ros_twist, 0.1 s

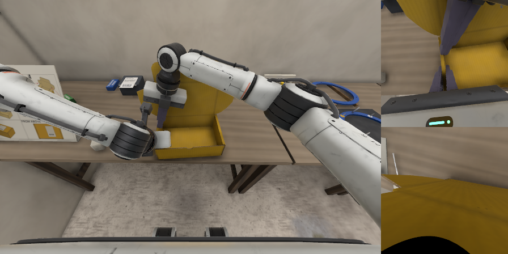R 489 121 866, -1 30 -95, 6 -95 -30, 0. L 444 128 819, 58 3 -81, 6 -100 0, 9. Base. Head 0 49. Camera 145 -1 1241, 66 0 -75, 0 -100 0

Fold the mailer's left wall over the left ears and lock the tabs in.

right_twist: {linear: {x: 0.000, y: -0.030, z: 0.150}, angular: {x: 0.00, y: 0.00, z: 0.00}}
right_gripper: {position: 0.003}
left_twist: {linear: {x: 0.000, y: 0.000, z: 0.000}, angular: {x: 0.00, y: 0.00, z: 0.00}}
left_gripper: {position: 0.024}
cmd_vel: {linear: {x: 0.000, y: 0.000}, angular: {z: 0.00}}
head: {pan: 0.00, tilt: 0.00}
